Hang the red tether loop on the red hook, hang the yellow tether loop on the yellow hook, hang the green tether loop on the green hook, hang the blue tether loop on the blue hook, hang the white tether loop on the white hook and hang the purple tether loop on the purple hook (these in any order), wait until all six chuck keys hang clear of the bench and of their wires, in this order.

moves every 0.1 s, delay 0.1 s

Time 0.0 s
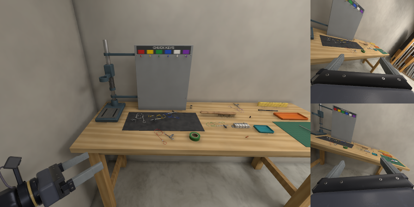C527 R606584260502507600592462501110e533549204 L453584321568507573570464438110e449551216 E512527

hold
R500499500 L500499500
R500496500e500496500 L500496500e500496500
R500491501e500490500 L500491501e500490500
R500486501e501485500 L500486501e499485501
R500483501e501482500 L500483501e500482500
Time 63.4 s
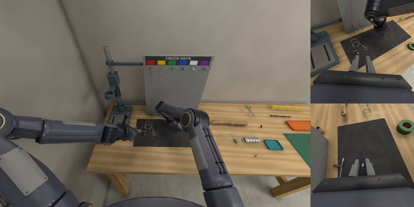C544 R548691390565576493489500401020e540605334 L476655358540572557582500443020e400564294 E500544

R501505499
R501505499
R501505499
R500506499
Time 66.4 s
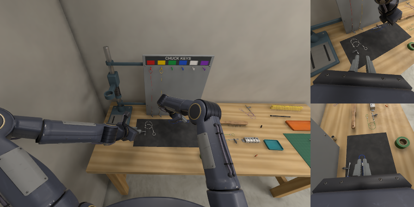C544 R551672391565576502503500400005e545589331 L476655358540572557582500443020e400564294 E500544

R511443505500483500500
R510441505500482500500
R507441504500482500500
R504443504500483500500
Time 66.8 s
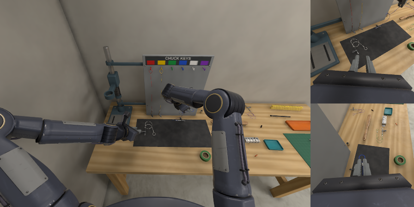C544 R556648394562576518528500404005e553571323 L476655358540572557582500443020e400564294 E500544

R501443504500483500500
R499445504500482500500
R496445504500482499500
R494447504500482499500
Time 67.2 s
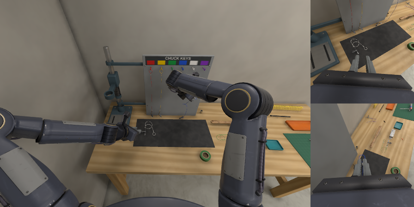C544 R555626396556576533551500414005e560558313 L476655359540572557582500443020e400564294 E500544

R491449505501482499500
R490453505502483498500
R488456505503483497500
R487460505504482497500
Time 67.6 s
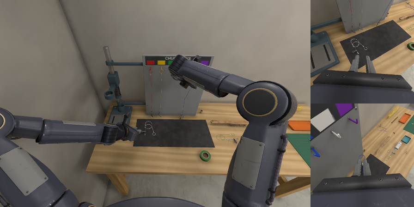C544 R551605398548574547571500429005e563551304 L476655359540572557582500443020e400564294 E500544

R487465505506482496500
R487472503507482496500
R486478503508482495500
R487483502509483495500
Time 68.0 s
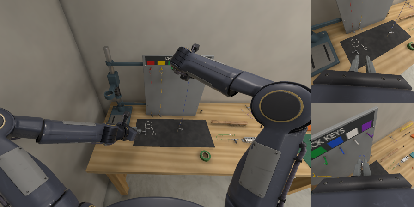C544 R546592400537567564587500450005e566547298 L476655359540572557582500443020e400564294 E500544

R487489504510485496500
R487493505511487496500
R488497507513490496500
R490500509514493496500
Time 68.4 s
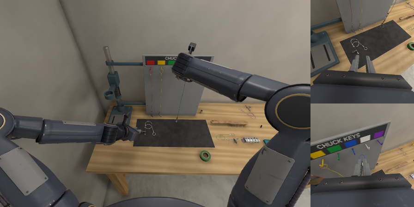C543 R540588403527555580595500468005e569544292 L476655359540572557582500443020e400564294 E500544

R493501511515496496500
R495502512515498495500
R497504512514500496500
R499505511513500496500
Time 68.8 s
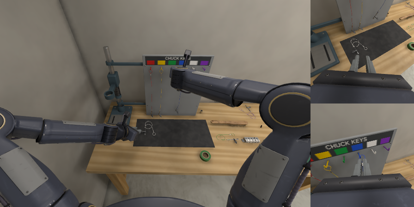C543 R537589408525536590596500474005e567544293 L476655359539572557582500443020e400564294 E500544

R501508508513500496500
R502509504514500496500
R501510502514500496500
R501508502515500496500
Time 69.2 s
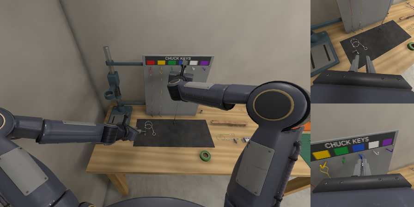C544 R537593411526517595596500473005e565547298 L476655359540572557582500443020e400564294 E500544

R501507502516500496500
R501506501515500496500
R500504500510500497500
hold
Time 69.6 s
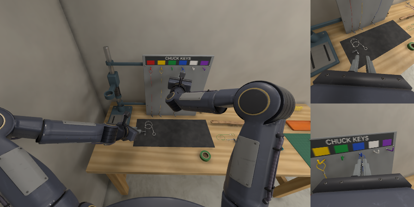C544 R537596412526495596596500473005e562552305 L476655359539572557582500443020e400564294 E500544

hold
hold
hold
hold
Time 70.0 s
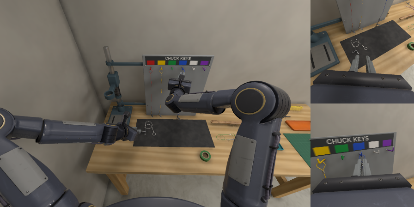C544 R537596412526494596596500473005e562553307 L476655359540572557582500443020e400564294 E500544

hold
hold
hold
hold
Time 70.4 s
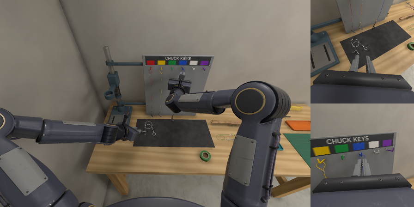C544 R537596412526494596596500473005e562553307 L476655359540572557582500443020e400564294 E500544

hold
hold
hold
hold
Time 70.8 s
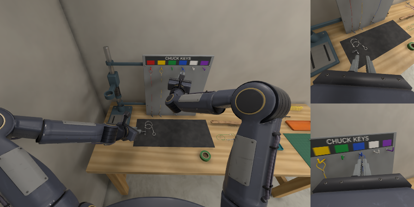C544 R537596412526494596596500473005e562553307 L476655359540572557582500443020e400564294 E500544

hold
hold
hold
hold
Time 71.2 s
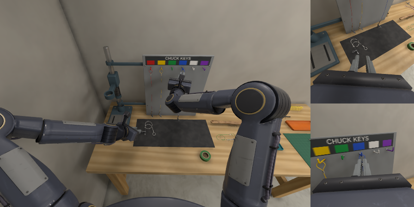C544 R537596412526494596596500473005e562553307 L476655359540572557582500443020e400564294 E500544

hold
hold
hold
hold
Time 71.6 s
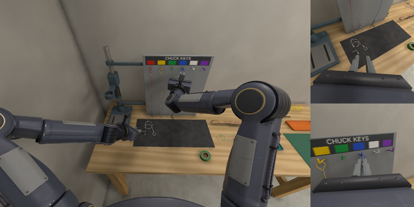C544 R537596412526494596596500473005e562553307 L476655359540572557582500443020e400564294 E500544

hold
hold
hold
hold
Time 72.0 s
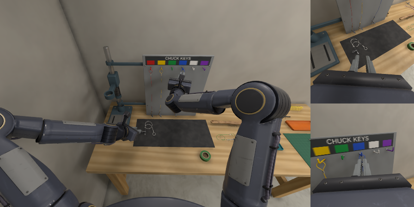C544 R537596412526494596596500473005e562553307 L476655359540572557582500443020e400564294 E500544

hold
hold
hold
hold
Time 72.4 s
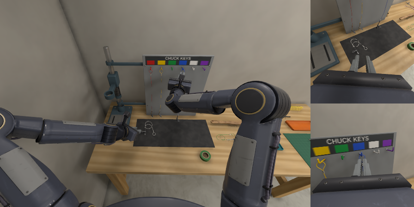C544 R537596412526494596596500473005e562553307 L476655359540572557582500443020e400564294 E500544

hold
hold
hold
hold
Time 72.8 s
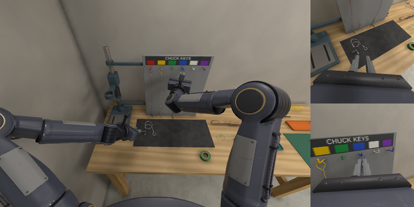C544 R537596412526494596596500473005e562553307 L476655359540572557582500443020e400564294 E500544

hold
hold
hold
hold
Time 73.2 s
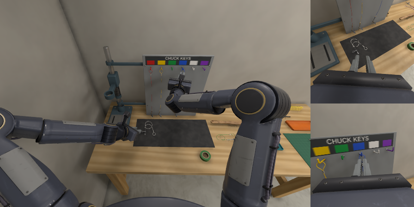C544 R537596412526494596596500473005e562553307 L476655359540572557582500443020e400564294 E500544

hold
hold
hold
hold
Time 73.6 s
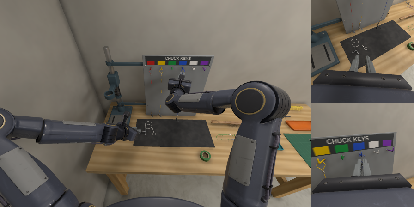C544 R537596412526494596596500473005e562553307 L476655359540572557582500443020e400564294 E500544

hold
hold
hold
hold
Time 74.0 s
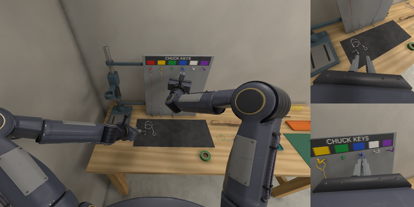C544 R537596412526494596596500473005e562553307 L476655359540572557582500443020e400564294 E500544

hold
hold
hold
hold
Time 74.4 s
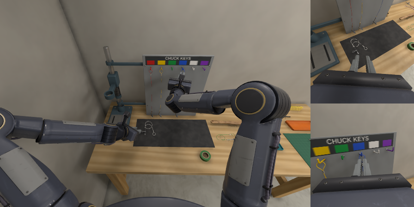C544 R537596412526494596596500473005e562553307 L476655359540572557582500443020e400564294 E500544

hold
hold
hold
hold
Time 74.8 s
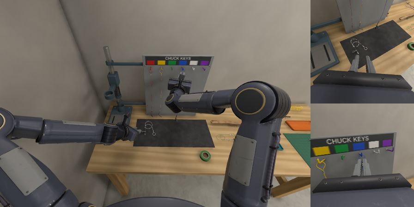C544 R537596412526494596596500473005e562553307 L476655359540572557582500443020e400564294 E500544

hold
hold
hold
hold
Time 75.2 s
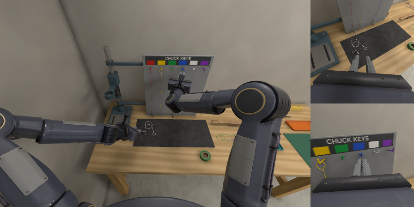C544 R537596412526494596596500473005e562553307 L476655359540572557582500443020e400564294 E500544

hold
hold
hold
hold
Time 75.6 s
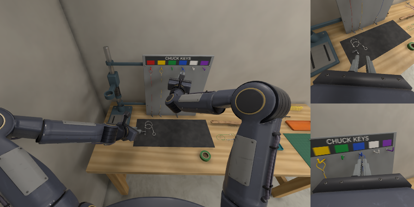C544 R537596412526494596596500473005e562553307 L476655359540572557582500443020e400564294 E500544

hold
hold
hold
hold
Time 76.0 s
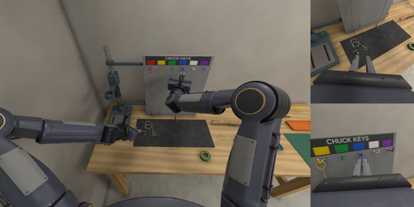C544 R537596412526494596596500473005e562553307 L476655359540572557582500443020e400564294 E500544

hold
hold
hold
hold
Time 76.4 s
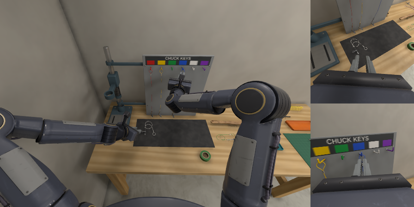C544 R537596412526494596596500473005e562553307 L476655359540572557582500443020e400564294 E500544

R501499499500500500515
R501499497
R501502487497500501500
R501505475493501502500
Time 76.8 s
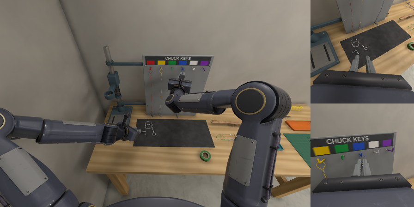C544 R537596412526494596596500473005e562553306 L476655359540572557582500443020e400564294 E500544

R505512463488502504500
R513521456484504505500
R524522465484508506500
R534529476485511506500
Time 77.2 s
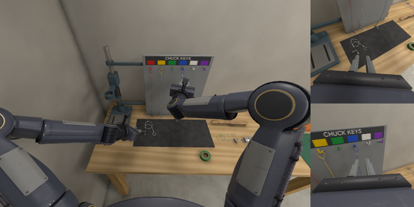C543 R541602397530512595595500470020e565547298 L476655359540572557582500443020e400564294 E500544

R540533485486513506500
R544534487487515506500
R545534488488515507500
R545535488488515507500
